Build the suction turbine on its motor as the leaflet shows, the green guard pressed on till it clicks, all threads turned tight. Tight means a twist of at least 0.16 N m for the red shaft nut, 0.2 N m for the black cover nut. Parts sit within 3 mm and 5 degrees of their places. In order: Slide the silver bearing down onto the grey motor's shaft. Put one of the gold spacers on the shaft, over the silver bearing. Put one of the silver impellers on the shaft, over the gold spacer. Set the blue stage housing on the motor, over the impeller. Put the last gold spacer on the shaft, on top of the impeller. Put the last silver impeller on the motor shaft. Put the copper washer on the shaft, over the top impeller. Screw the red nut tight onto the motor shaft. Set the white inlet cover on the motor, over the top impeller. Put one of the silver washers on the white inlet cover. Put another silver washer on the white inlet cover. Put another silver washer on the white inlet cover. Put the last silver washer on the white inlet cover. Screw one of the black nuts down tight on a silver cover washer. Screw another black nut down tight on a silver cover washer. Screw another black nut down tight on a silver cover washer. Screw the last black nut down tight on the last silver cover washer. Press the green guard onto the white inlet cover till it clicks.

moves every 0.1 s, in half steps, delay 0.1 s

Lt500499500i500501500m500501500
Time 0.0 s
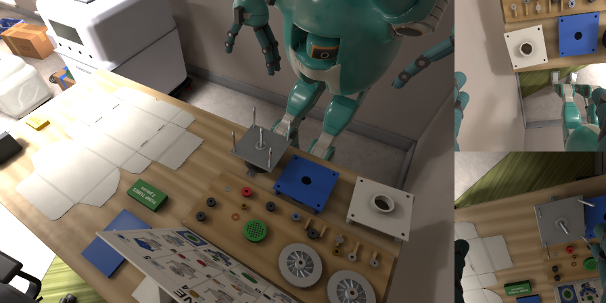C550 R512597400500600500573500432126t500425646i512574647m488574647e470554461 L585579329500600500427500568126t500575645i512426647m488426647e555541394

R491500509 Lt500491500i500509500m500509500
R477500521 Lt500488500i500512500m500512500
R464500533 Lt500489500i500511500m500511500
R455500541 Lt500492500i500511500m500511500
R450500545 Lt500494500i500511500m500511500
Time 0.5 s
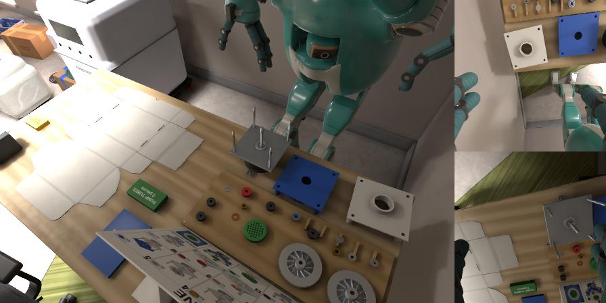C550 R506597406500600500573500432126t500425646i512574647m488574647e466554466 L585579329500600500427500568106t500562646i512439647m488439647e555541394

R448500550 Lt500494500i500511500m500511500
R447500552e475504566 Lt500494500i500511500m500511500
R443500552e479504568 Lt500493500i500511500m500511500
R443500552e481508567 Lt500492500i500511500m500511500
R445500552e485510565 Lt500492500i500511500m500511500
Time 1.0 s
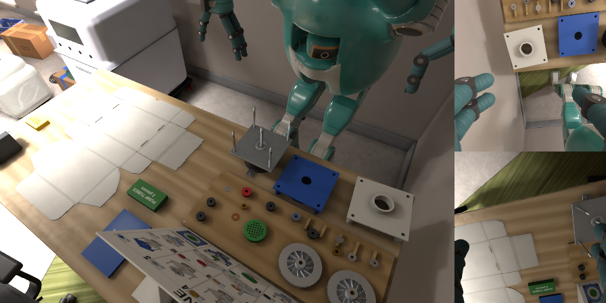C550 R491598420500600499573499432126t500425646i512574647m488574647e459557483 L585579329500600500427500568079t500552646i512456647m488456647e555541394

R448500548e489508564 Lt500491500i500512500m500512500
R452500545 Lt500491500i500512500m500512500
R455500541 Lt500491500i500512500m500512500
R461500536 Lt500489500i500506500m500506500
R475500524 Lt500488500i500504500m500504500
